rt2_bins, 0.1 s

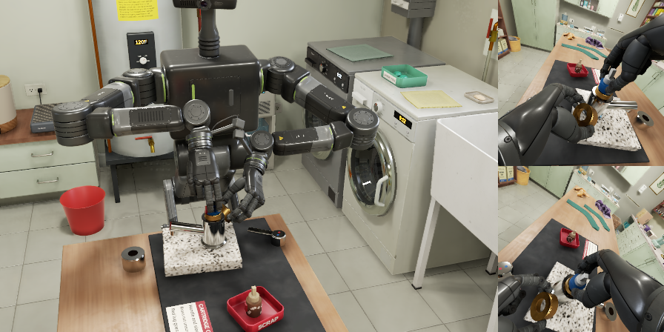R 479 -94 155, 5 7 -100, 99 -14 4, 25, tips 15 25 124, 25 65 125, 5 66 124, -10 43 56, -22 42 51. L 429 -46 91, 20 -76 -62, -97 -25 0, 42, tips 20 -17 125, 24 -74 126, 6 -73 125, -10 -43 56, -22 -42 51. Base. Camera 1572 -306 850, -85 24 -47, 27 96 0

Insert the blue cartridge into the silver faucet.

0 128 128 131 130 129 127 227 128 128 128 128 128 128 128 128 128 128 128 128 128 128 128 128 128 128 128 128 128 184 128 128 128 128 128 128 128 128 128 128 128 128 128 128 128 128 128 128
